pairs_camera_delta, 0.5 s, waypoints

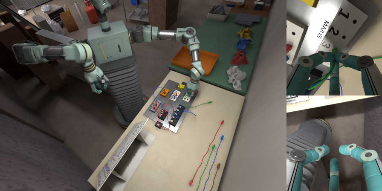R -242 -42 742, 11 59 80, -95 29 -9, 23, tips 0 -19 146, 17 9 147, -17 10 147. L 381 -13 1045, 7 61 79, 90 -38 22, 1, tips 0 10 145, 7 -3 144, -7 -3 144. Base. Camera 947, -10 -59 -80

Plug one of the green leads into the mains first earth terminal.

R: position x=+4 y=+2 z=-1 rotation rx=+0.1 ry=-0.1 rz=+0.1 grip=+1 thumb thumb_x=+0 thumb_y=+0 thumb_z=+0 index index_x=+0 index_y=+0 index_z=+0 middle middle_x=+0 middle_y=+0 middle_z=+0 | L: position x=+1 y=-1 z=+0 rotation rx=+0.3 ry=+0.0 rz=+0.1 grip=-1 thumb thumb_x=+0 thumb_y=-10 thumb_z=-5 index index_x=-13 index_y=+7 index_z=-7 middle middle_x=+12 middle_y=+6 middle_z=-7
